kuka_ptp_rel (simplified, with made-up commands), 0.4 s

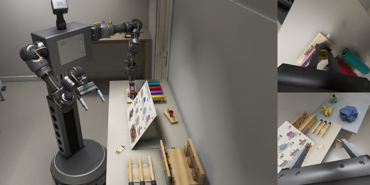R joints 26 -10 2 131 -34 -112 -150, 556 -200 1197, 73 -6 -68, -8 -100 0, 106. L joints 89 78 -124 131 -62 -23 118, 280 445 984, 0 0 -100, 32 95 0, 27. Torso joints 910. Base. Camera 1453 -922 1968, -53 66 -53, 78 63 0

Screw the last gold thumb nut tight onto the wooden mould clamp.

R: PTP_REL {A1 -0.03, A2 -0.01, A3 0.13, A4 0.00, A5 0.09, A6 0.08, A7 -0.18}
L: PTP_REL {A1 -1.58, A2 0.03, A3 1.89, A4 -0.11, A5 -0.49, A6 0.06, A7 26.84}
L: GRIP(1.3)
